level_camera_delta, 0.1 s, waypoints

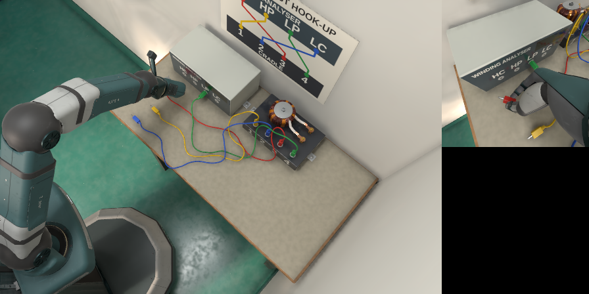R -193 1029 609, -36 75 56, 88 48 -8, 2, tips 15 35 124, 16 59 126, 6 44 66. Camera 1087, -1 94 35, 100 2 0

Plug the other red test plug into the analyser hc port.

R501500499499509506498t500505498i501495498m500500501
